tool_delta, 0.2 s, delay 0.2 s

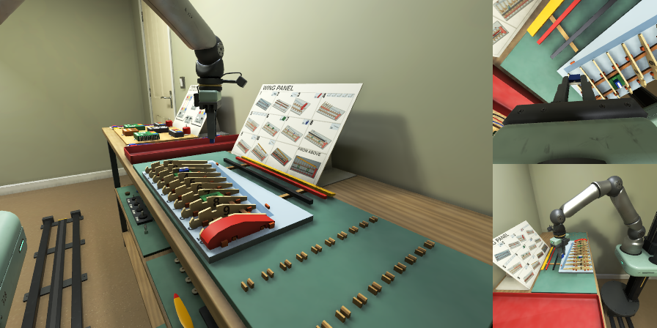R -98 128 696, 0 100 0, 0 0 -100, 22. Camera 250, 0 30 95, 100 -1 0

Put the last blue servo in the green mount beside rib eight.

R514617500499500552478
